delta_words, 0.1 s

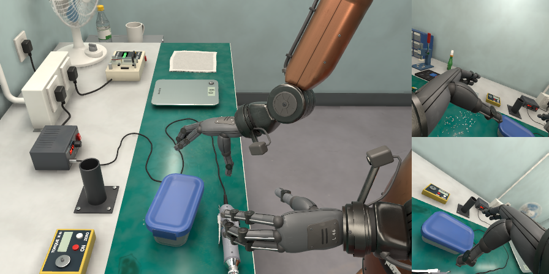R -6 502 601, -31 95 -5, -87 -26 42, 81, tips 13 -19 99, 17 96 101, 3 97 101, -11 98 97. L 69 392 373, -60 33 73, 80 12 59, 81, tips 13 10 103, 18 -89 104, 3 -89 105, -11 -90 102. Camera 681, 0 60 80, 100 0 0

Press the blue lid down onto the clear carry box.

R right 9 up 4 away 1 tipleft 1t500500500i500503498m500500501r500500501 L right 0
